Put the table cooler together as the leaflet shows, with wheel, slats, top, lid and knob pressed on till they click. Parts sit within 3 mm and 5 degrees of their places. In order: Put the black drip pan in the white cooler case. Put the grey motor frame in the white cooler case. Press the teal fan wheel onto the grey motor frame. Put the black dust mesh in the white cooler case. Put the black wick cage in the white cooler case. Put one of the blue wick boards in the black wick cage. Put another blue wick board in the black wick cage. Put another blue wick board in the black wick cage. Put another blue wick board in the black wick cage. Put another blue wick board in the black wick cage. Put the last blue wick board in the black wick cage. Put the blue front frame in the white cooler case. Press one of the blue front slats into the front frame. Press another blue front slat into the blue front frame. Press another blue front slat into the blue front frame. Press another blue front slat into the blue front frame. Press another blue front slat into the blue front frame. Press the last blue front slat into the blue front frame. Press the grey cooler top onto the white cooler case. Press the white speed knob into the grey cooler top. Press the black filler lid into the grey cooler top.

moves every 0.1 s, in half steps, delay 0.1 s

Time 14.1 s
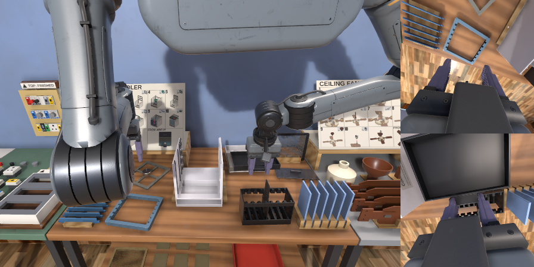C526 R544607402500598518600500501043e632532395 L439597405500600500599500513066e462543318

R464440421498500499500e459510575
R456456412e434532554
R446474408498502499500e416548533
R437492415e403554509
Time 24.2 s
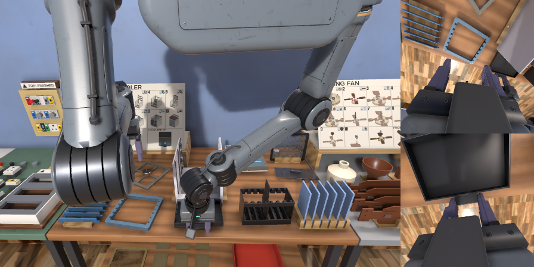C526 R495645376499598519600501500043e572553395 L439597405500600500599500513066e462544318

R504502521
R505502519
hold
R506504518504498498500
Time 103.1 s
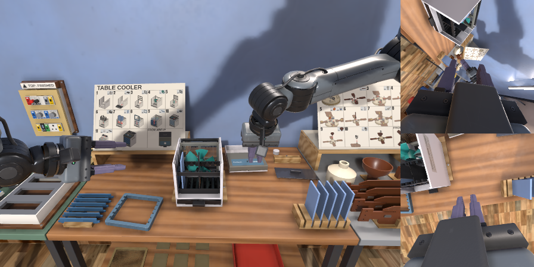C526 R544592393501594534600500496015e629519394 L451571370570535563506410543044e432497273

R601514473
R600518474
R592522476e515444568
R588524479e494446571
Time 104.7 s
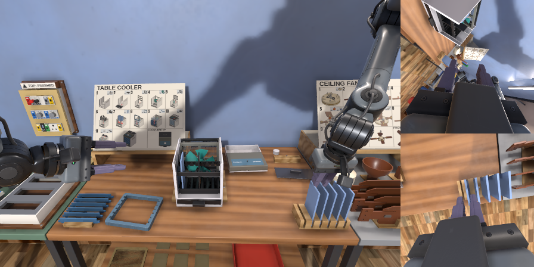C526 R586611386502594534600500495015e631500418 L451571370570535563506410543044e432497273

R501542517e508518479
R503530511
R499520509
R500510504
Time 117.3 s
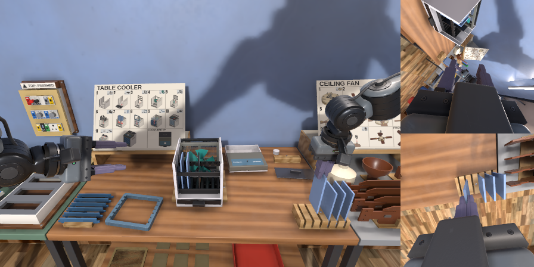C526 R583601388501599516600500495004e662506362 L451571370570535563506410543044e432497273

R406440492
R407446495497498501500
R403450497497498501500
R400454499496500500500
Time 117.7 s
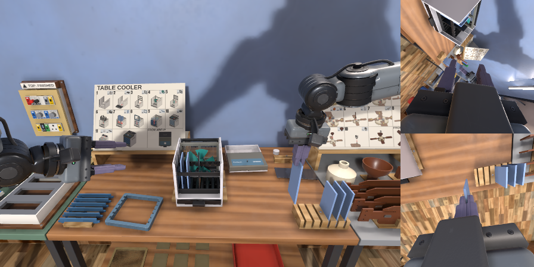C526 R563588386501599513600500496004e649518358 L451571370570535563506410543044e432497273

R397460503
R398464510497500501500
R396468516497500501500
R396470521497500501500e389534505
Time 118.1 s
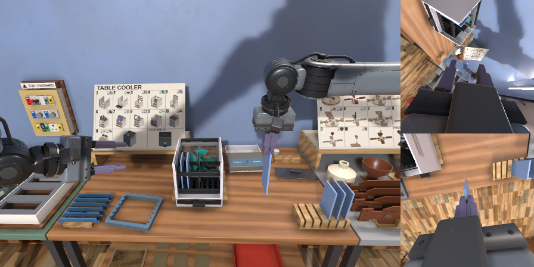C526 R540580388501599511600500496004e627528359 L451571370570535563506410543044e432497273

R398472524
R398474529
R399476532499500502500
R398478536
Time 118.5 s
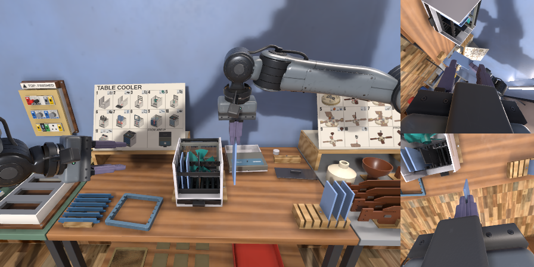C526 R517575394501599510600500496004e603532364 L451571370570535563506410543044e432497273

R402480538
R405482548500500500500
R409484557
R430494572499500502500
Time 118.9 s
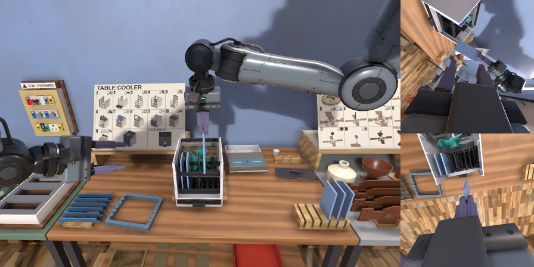C526 R496571405501600509600499495004e581528372 L451571370569535563506410543044e432497273

R462510589
R489534587499500502500
R504558570497498501500
R508562545
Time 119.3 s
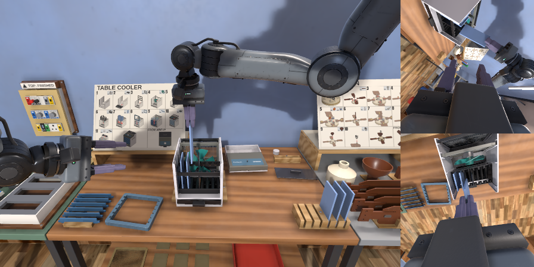C526 R491577422501600507600500496004e572524379 L451571370570535563506410543044e432497273

R506546520499500502500
R504524505
R503510499
hold
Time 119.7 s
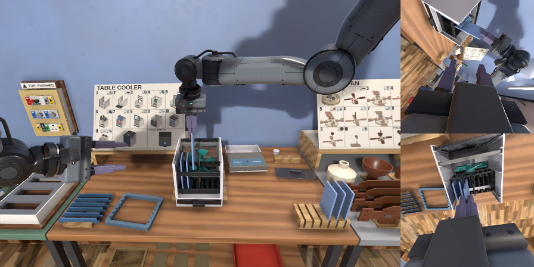C526 R491584424500600507600500496004e572524380 L451571370570535563506410543044e432497273

hold
R500504500498500499500
R499508502
R500506504
R501506506
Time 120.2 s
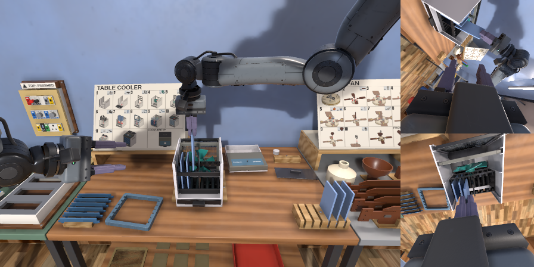C526 R491585425500600506600500496004e571524381 L451571370570535563506410543044e432497273

R502512501503500499500
R500518493506500499500
R499530486512500500500
R499542483516500500500
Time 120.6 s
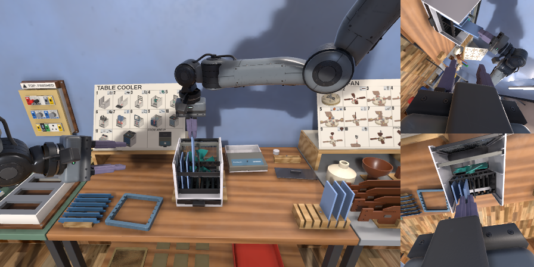C526 R491588424501600509600499496004e573524382 L451571370570535563506410543044e432497273

R501554487512500500500
R500558496
R498560499
R498556499
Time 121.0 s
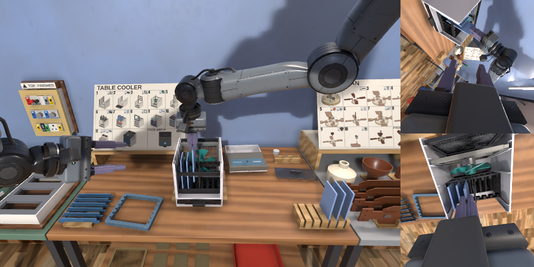C526 R491600422501599516600500496004e573523383 L451571370570535563506410543044e432497273

R500540500
R502522501
R500510500
hold
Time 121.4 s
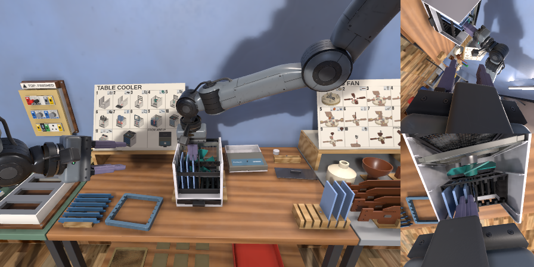C526 R492608422501599516600500496004e570522383 L451571370570535563506410543044e432497273

hold
hold
R500500500500500500510
R500500500500500500506
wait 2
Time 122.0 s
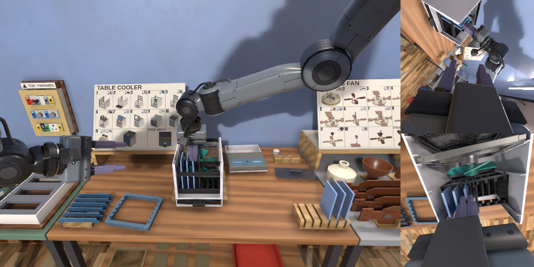C526 R491608422501599516600500496005e570522383 L451571370570535563506410543044e432497273

hold
hold
R499490497
R499472494
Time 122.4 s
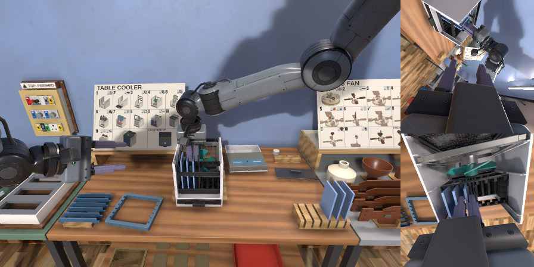C526 R491608422501599516600500496010e571523383 L451571370570535563506410543044e432497273

R512452488500500500505
R534434479
R561438469
R583456464
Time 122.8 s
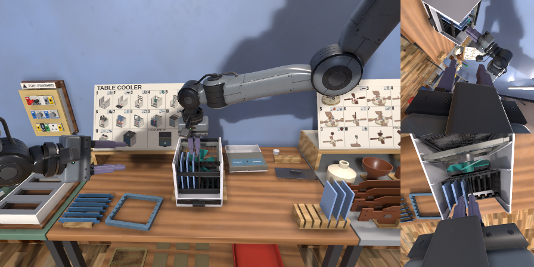C526 R494598419500599516600500496010e578526381 L450571370570535563507410543044e432497273

R597472463501500498500
R604482465
R605488463
R605492463
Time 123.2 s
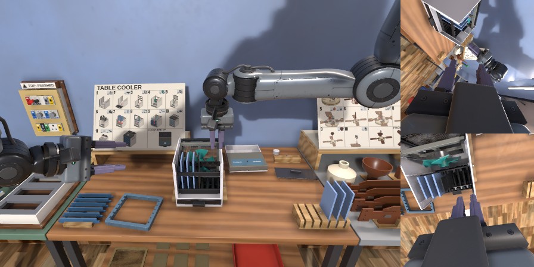C526 R517590411500599517600500496015e605531372 L451571370570535563506410543044e432497273

R606494464500502500500
R605498466
R604504465
R603508467501500498500
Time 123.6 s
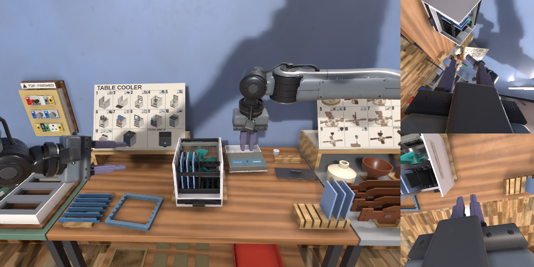C526 R540589403500599517600501495015e628527364 L451571370570535563506410543044e432497273

R604514468
R604518468
R603522467e589448482
R601524468e586442494
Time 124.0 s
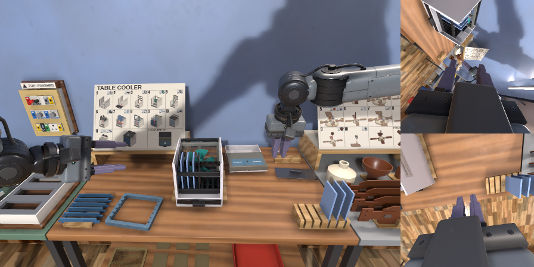C526 R560591397501599517600500495015e644520360 L451571370570535563506410543044e432497273

R602528471e579436501
R600530470e573432507
R596534470e560436513
R590540475e547446515
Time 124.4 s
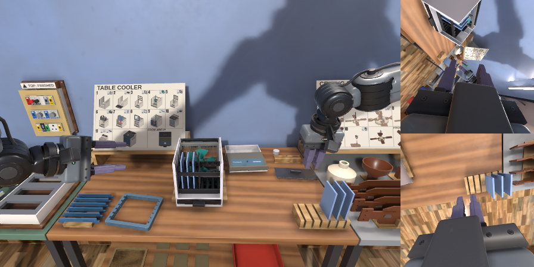C526 R585598389501599517600500495015e665503361 L451571370570535563506410543044e432497273

R570542482
R541536490
R517524496
R504510500
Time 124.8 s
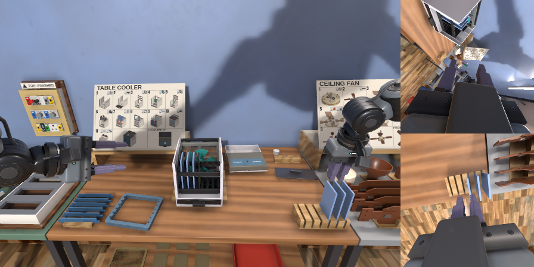C526 R598606386501599517600500495015e669499362 L451571370570535563506410543044e432497273

hold
R500500500
hold
R502514504
R504540512
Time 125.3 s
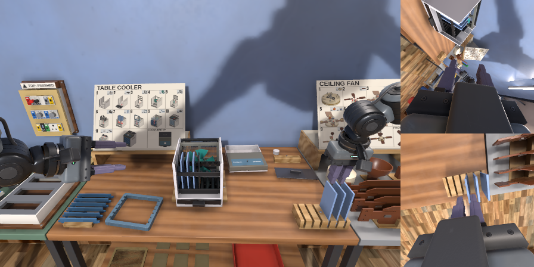C526 R598607386501599517600500495015e668499361 L451571370570535563506410543044e432497273

R503552514
R501546510
R501534506
R501522503
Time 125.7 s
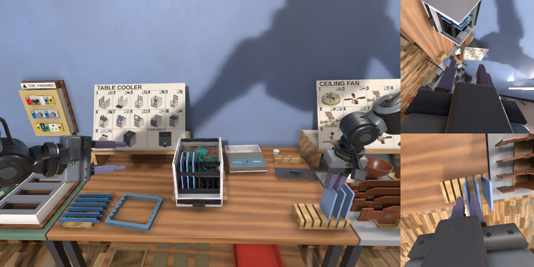C526 R599617388501599517600500495015e664504360 L451571370570535563506410543044e432497273

R500512500
R500504500
hold
R500500500500500500485
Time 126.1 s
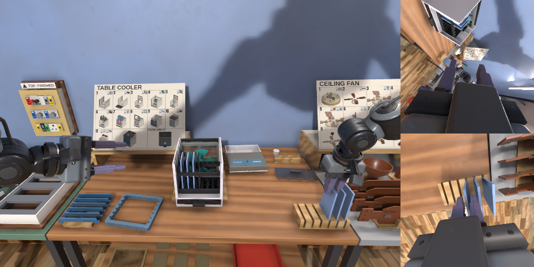C526 R599620389501599517600500495015e663505360 L451571370570535563506410543044e432497273

R500500500
hold
hold
hold
hold
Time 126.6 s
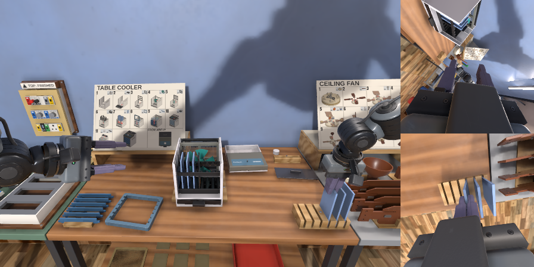C526 R599620389501599517600500495004e663505360 L451571370570535563506410543044e432497273

R500496500
R500482500
R498464499e516482508
R485442498e518478509
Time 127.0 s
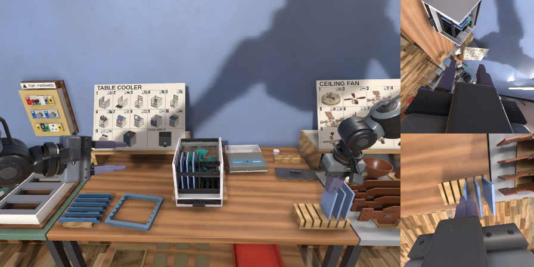C526 R599617388501599517600500495004e665503361 L451571370570535563506410543044e432497273

R468426499497500501500e512484503
R435430495
R415444493497500501500
R399452489
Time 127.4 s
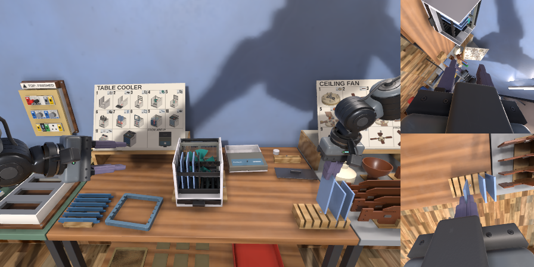C526 R589602388501599516600500496004e664505360 L451571370570535563506410543044e432497273

R397456488
R399460489
R398464491
R394466494497500501500
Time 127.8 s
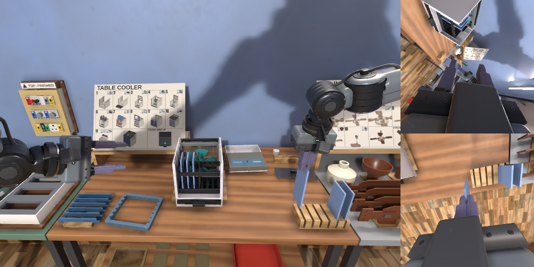C526 R567593385501599515600500495004e651516365 L451571370570535563506410543044e432497273

R393466498
R393470502
R395474511498500499500
R395476518497500501500
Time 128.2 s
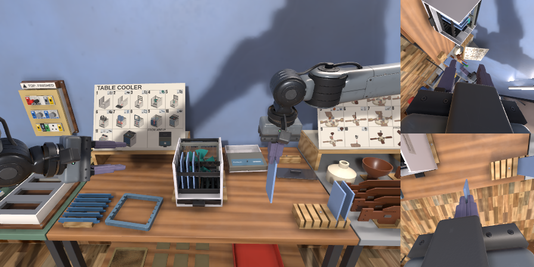C526 R546587385501599514600500495004e636524367 L451571370570535563506410543044e432497273

R395480522497500501500
R397482533497500501500
R400482544497500501500
R411486558497500501500
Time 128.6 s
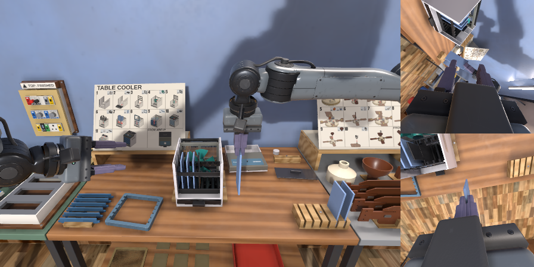C526 R520582391501599512600500495004e606531368 L451571370570535563506410543044e432497273

R423488572497500501500
R442490587497500501500
R459494597497500501500
R473504598496498502500
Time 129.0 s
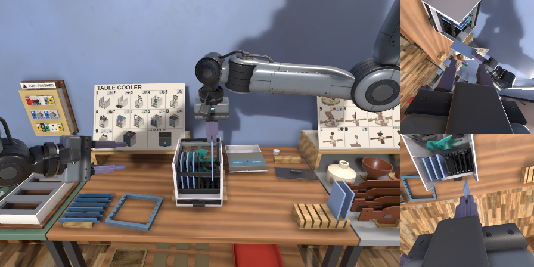C526 R505579408501600509600499495004e587530372 L450571370569535563506410543044e432497273

R480514591
R488522558500500500500
R497522524
R502514504500500500500
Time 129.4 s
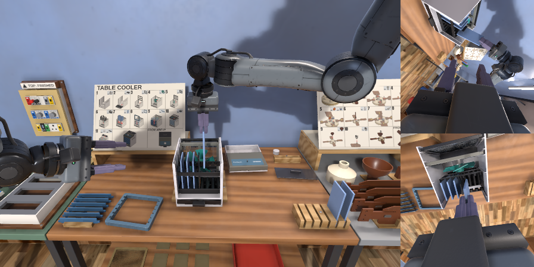C526 R501583424500600507600500496004e580527377 L450571370569535563506410543044e432497273

R502504501
hold
hold
R500506500
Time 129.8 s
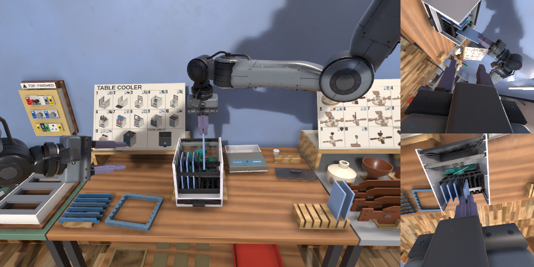C526 R501584424500600507600500496004e580527377 L451571370570535563506410543044e432497273

R500510500
R501510503
R500508504
R499510502503500499500
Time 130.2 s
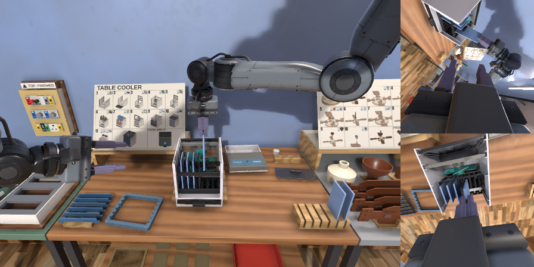C526 R501586425500600507600500496004e580527377 L451571370570535563506410543044e432497273

R499516494507500500500
R499530486512500500500
R500544481516500500500
R501552487512500500500
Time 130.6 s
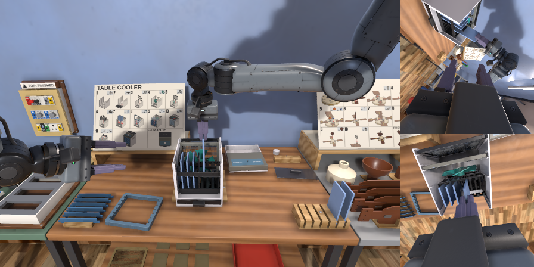C526 R501589423501599512600500496004e582528378 L451571370570535563506410543044e432497273

R500558496e500498512
R500560500e490496508
R500556500
R498542499
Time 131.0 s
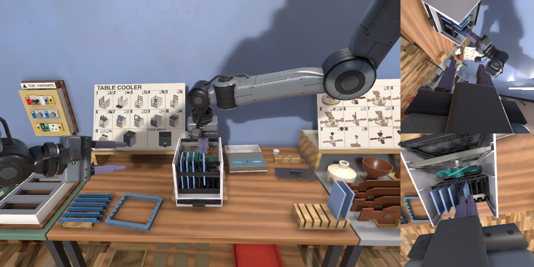C526 R501604422501599517600499496004e582527381 L451571370570535563506410543044e432497273

R500524500
hold
hold
hold
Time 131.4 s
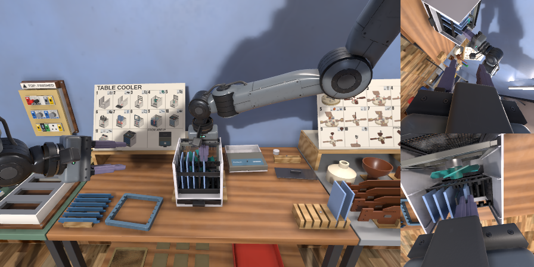C526 R501608422501599517600500496004e581527381 L451571370570535563506410543044e432497273

R500502500500500500510
R500502500500500500506
hold
hold
R498496499
